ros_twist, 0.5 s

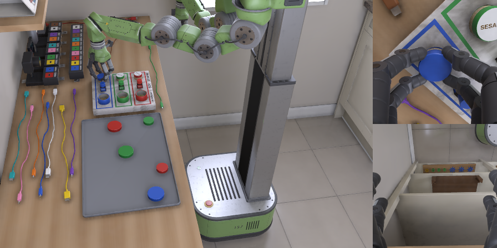R 188 -543 -5, 0 0 -100, 0 100 0, 126, tips 18 -74 147, 18 74 147, -18 74 147, -18 -74 147. L 613 -109 55, 0 0 -100, -75 66 0, 16, tips 21 15 146, 18 -17 145, -18 -17 145, -18 18 145. Base. Camera 551 1483 1157, -15 -74 -66, -98 17 3

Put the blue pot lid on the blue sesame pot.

right_twist: {linear: {x: -0.001, y: 0.000, z: 0.000}, angular: {x: 0.00, y: 0.00, z: 0.00}}
right_gripper: {position: 0.126}
right_thumb: {thumb_x: 0.000, thumb_y: 0.000, thumb_z: 0.000}
right_index: {index_x: 0.000, index_y: 0.000, index_z: 0.000}
right_middle: {middle_x: 0.000, middle_y: 0.000, middle_z: 0.000}
right_ring: {ring_x: 0.000, ring_y: 0.000, ring_z: 0.000}
left_twist: {linear: {x: -0.002, y: 0.000, z: 0.002}, angular: {x: 0.00, y: 0.00, z: 0.00}}
left_gripper: {position: 0.022}
left_thumb: {thumb_x: 0.004, thumb_y: 0.055, thumb_z: 0.025}
left_index: {index_x: -0.004, index_y: -0.074, index_z: 0.035}
left_middle: {middle_x: -0.004, middle_y: -0.069, middle_z: 0.034}
left_ring: {ring_x: 0.000, ring_y: 0.072, ring_z: 0.033}
cmd_vel: {linear: {x: 0.000, y: 0.000}, angular: {z: 0.000}}
